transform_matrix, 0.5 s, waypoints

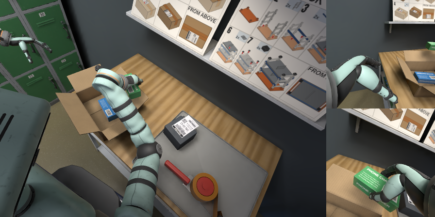R 546 88 224, 27 30 -91, 87 -49 9, 47, tips 13 12 105, 18 72 106, 4 71 105. L 457 525 228, -1 -71 -71, -100 2 0, 81, tips 13 10 103, 18 -89 104, 3 -90 105. Base. Camera 144 -237 793, 54 20 -82, 49 -86 11
right matrix: 0.424 0.866 0.267 0.546 0.815 -0.493 0.304 0.088 0.395 0.089 -0.914 0.224; gripper: 0.047; thumb: 0.013 0.012 0.105; index: 0.018 0.072 0.106; middle: 0.004 0.071 0.105
left matrix: -0.015 -1.000 -0.009 0.457 -0.708 0.017 -0.706 0.525 0.706 -0.004 -0.708 0.228; gripper: 0.081; thumb: 0.013 0.010 0.103; index: 0.018 -0.089 0.104; middle: 0.003 -0.090 0.105
base: 0.000 0.000 0.000

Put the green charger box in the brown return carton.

right matrix: 0.227 0.956 0.184 0.492 0.890 -0.280 0.359 0.181 0.395 0.083 -0.915 0.214; gripper: 0.032; thumb: 0.018 0.048 0.093; index: 0.017 0.048 0.102; middle: 0.004 0.056 0.102
left matrix: -0.015 -1.000 -0.009 0.456 -0.709 0.017 -0.705 0.525 0.705 -0.004 -0.709 0.228; middle: 0.003 -0.089 0.105
